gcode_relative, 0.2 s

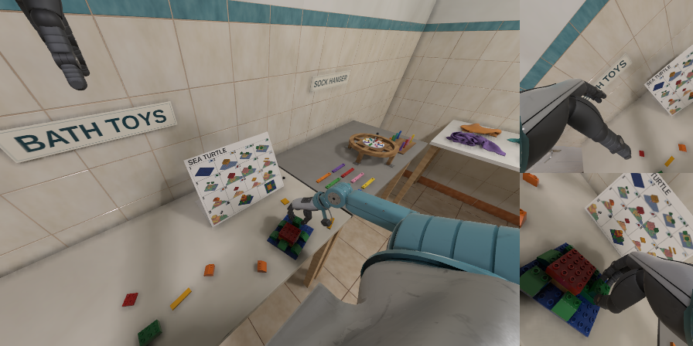R 351 -453 50, 1 0 -100, 97 25 0, 25, tips 15 27 124, 24 68 125, 6 68 124. L 472 -32 598, 0 0 -100, -100 0 0, 96, tips 15 12 123, 21 -106 124, 4 -106 125. Base. Camera 110 -54 635, 61 -50 -62, -63 -77 0

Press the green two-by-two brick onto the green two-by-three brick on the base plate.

T1 G91 G1 X-0.3 Y0.3 Z-7.6 A0.0 B0.0 C0.0 S10.4
